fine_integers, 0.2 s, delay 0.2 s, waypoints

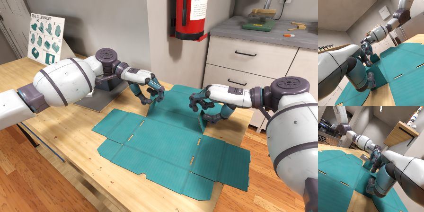R 742 -117 58, -3 56 -83, -4 83 56, 10, tips 24 37 132, 26 81 135, 9 54 93. L 739 51 56, 3 -55 -83, -4 83 -55, 11, tips 24 -35 133, 26 -80 135, 8 -54 93. Base. Camera 298 -211 441, 68 39 -62, 47 -88 -3
74213,-11716,5788,728,-29919,-9148,1037,2351,3666,13244,2604,8050,13491,872,5436,9276,73915,5053,5558,-736,29903,-9025,1144,2357,-3546,13288,2621,-8029,13521,832,-5432,9265,0,0,0

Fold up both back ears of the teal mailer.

74070,-8377,3065,659,-30022,-9065,1116,2443,3629,13296,2586,8137,13536,793,5436,9297,74073,1936,2849,-730,29945,-8883,1045,2373,-3545,13295,2582,-8070,13435,832,-5413,9365,3,-35,0
